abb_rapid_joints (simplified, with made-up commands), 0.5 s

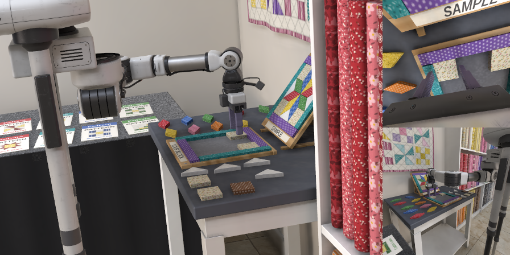R joints -83 89 88 106 90 92 -23, 663 241 36, 0 0 -100, 0 -100 0, 62. Torso joints 569. Base. Camera 178 -1639 619, 17 94 -28, 97 -20 -9
MoveAbsJ [-82.8,89.3,87.9,106.4,89.9,92.3,-23.3], v10, fine, tool0;
g_MoveTo 61.6;
Set_torso [568.9];
Set_base [0.0,0.0,0.0];

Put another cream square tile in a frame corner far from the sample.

MoveAbsJ [-81.4,92.3,84.1,117.9,85.1,94.1,-35.6], v200, fine, tool0;
g_MoveTo 68.6;
Set_base [0.1,0.0,0.0];
